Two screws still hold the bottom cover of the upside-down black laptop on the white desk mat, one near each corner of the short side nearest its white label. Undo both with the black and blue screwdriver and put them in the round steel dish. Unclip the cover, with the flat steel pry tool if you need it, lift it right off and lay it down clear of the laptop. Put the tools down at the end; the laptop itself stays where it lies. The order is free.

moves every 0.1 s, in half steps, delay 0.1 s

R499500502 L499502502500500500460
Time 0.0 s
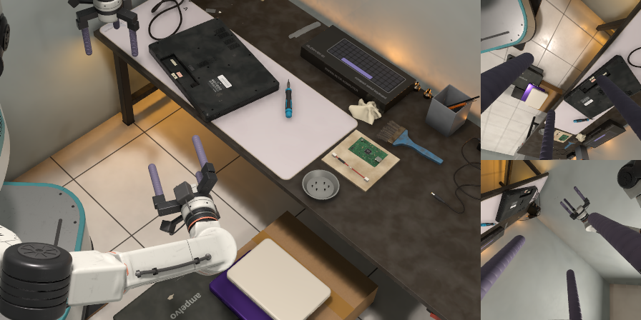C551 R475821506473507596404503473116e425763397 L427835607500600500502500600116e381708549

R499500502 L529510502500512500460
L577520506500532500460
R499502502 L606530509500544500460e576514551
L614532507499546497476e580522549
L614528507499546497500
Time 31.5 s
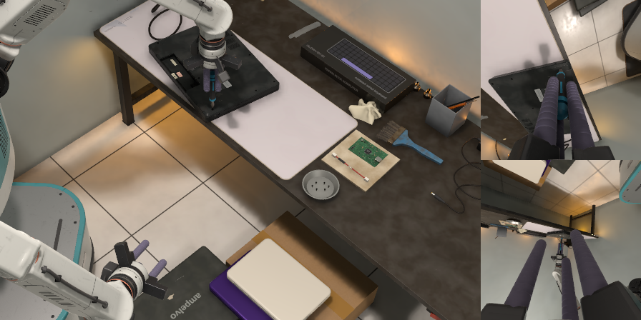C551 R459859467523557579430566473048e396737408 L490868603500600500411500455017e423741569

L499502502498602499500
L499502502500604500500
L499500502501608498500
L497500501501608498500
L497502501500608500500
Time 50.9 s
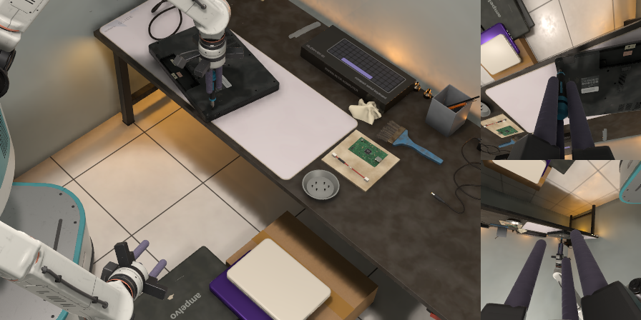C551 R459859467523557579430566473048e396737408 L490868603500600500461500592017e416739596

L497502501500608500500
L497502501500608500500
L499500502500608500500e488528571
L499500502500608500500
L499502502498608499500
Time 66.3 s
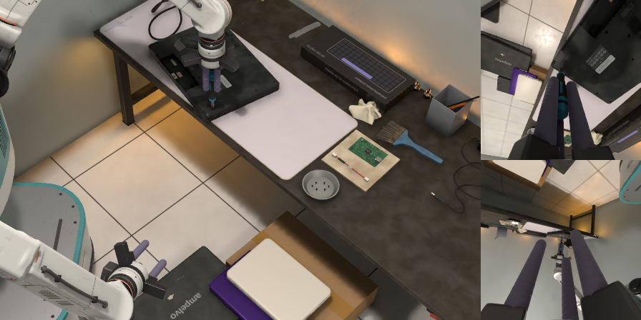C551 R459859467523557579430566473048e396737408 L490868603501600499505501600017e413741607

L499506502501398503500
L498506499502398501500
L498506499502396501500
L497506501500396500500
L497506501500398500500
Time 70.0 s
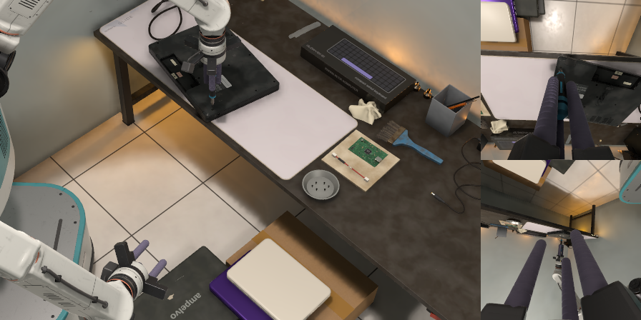C551 R459859467523557579430566473048e396737408 L490865603500600500419500559017e417737584

L499502502500602500500
L500500500500602500500
L500500500500602500500e488516566
L499502502500602500500
L499502502498600499500
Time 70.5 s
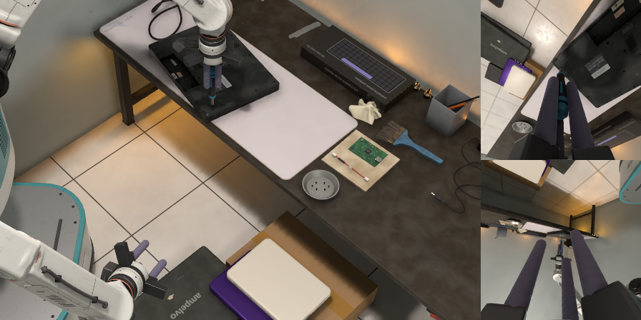C551 R459859467523557579430566473048e396737408 L490865603500600500514500599017e412740606

L497502501498600499500
L497502501500602500500
L497502501500602500500
L499502502500602500500e492540561
L499502502498602499500
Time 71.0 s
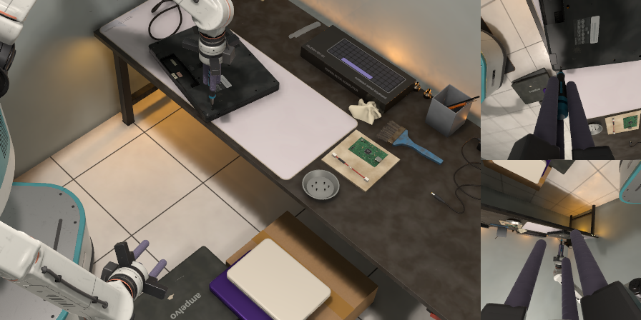C551 R459859467523557579430566473048e396737408 L490865603499600500590500544017e409748623

L499500502498602499500
L499500502501600498500
L497502501501598498500
L498502499500572500500e499536531
L499502502498532499500
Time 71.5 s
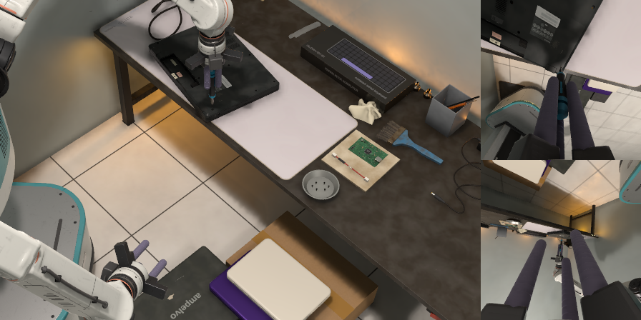C551 R459859467523557579430566473048e396737408 L490865603500600500593500463017e407757633

L499502502
hold
hold
hold
L498508499
L498514499
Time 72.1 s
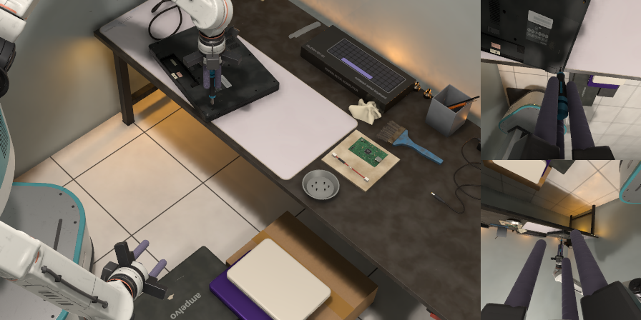C551 R459859467523557579430566473048e396737408 L490865603501600500590499457017e406760636

L498514499
L499512502
L499510502
L499508502
hold
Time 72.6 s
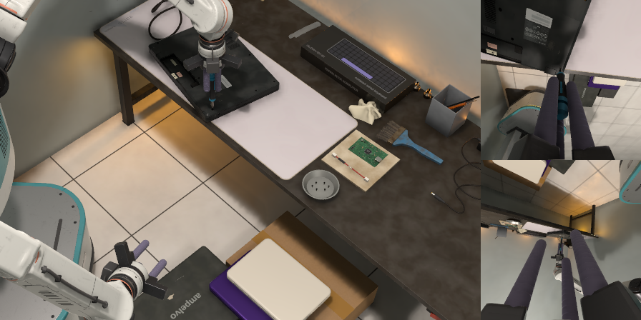C551 R459858467523557579430566473048e396737408 L490868602500600500590499457017e407760636

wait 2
L499502502500500500500
L499500502
hold
L497502501500506500500
L497504501500540500500
L497504501500576500500
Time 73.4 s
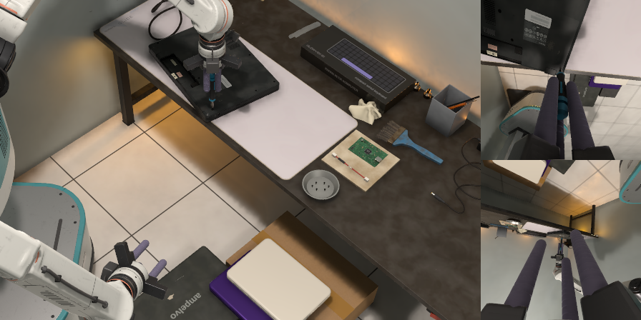C551 R459859467523557579430566473048e396737408 L490868602500600500587500452017e407761636

L499504502500590500500
L499504502499592502500e502544527
hold
L497504501498476499500
L497504501500424500500
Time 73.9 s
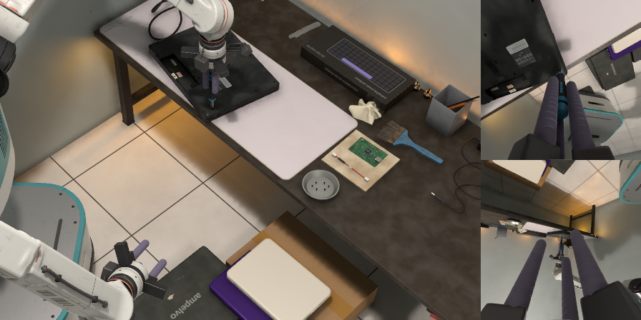C551 R459859467523557579430566473048e396737408 L490868603500600500550500414017e406768641

L497504501500408500500
L499506502500404500500
L499506502499402502500e515464462
L499506502499400502500
L497506501500398500500
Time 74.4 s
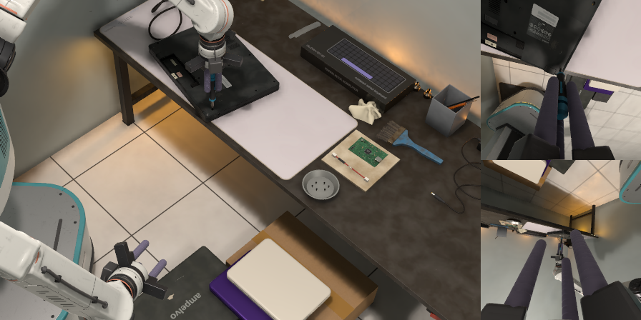C551 R459859467523557579430566473048e396737408 L490868603500600500597500477017e408759634

L497506501500398500500e515464450
L497506501500398500500
L497506501499396502500
L497506501499394502500
L497506501499394502500e522472436
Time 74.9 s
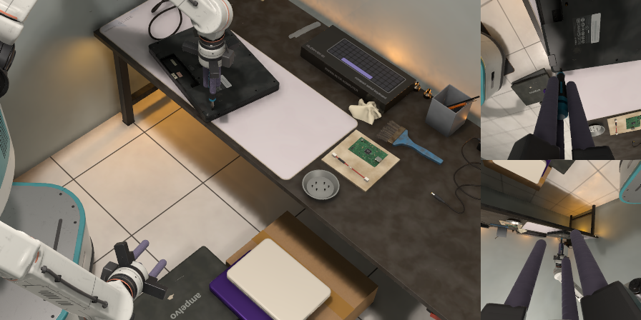C551 R459859467523557579430566473048e396737408 L490868603500600499574500567017e410748621

L497506501502394501500
L497506501501394503500
L497506501499394502500
L497506501500394500500e520490435
L497506501502394501500
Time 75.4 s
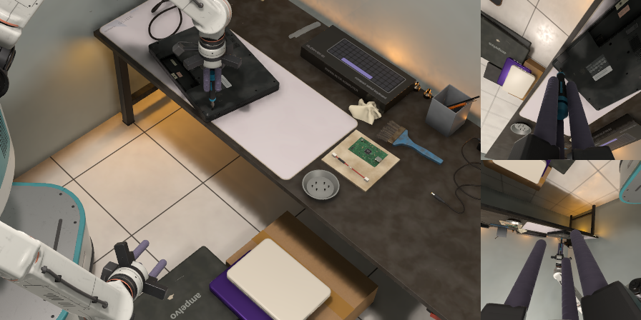C551 R459859467523557579430566473048e396737408 L490868603500600499483501599017e414740603

L497506501499394502500
L497506501499394502500
L497506501500396500500
L498504499500430500500
L498500499500472500500
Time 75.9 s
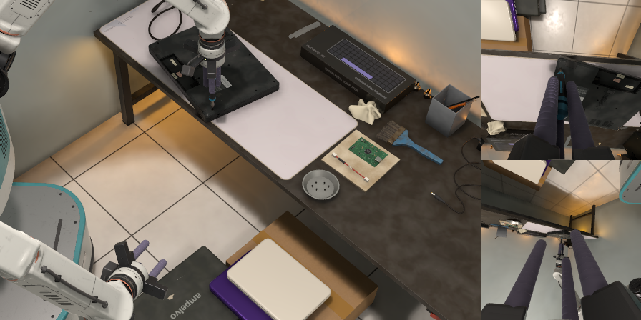C551 R459859467523557579430566473048e396737408 L489868603501600500410501543017e418738585

L499496502
L499492502
L500490500
L500488500
L500490500
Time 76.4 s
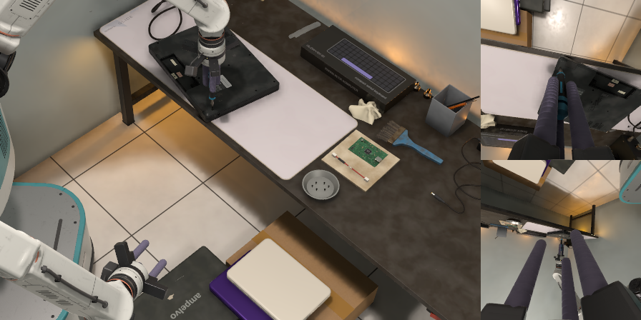C551 R459859467523557579430566473048e396737408 L489866603500600500407500538017e418738583

L497492501
hold
hold
hold
L499504502
L499504502500508500500
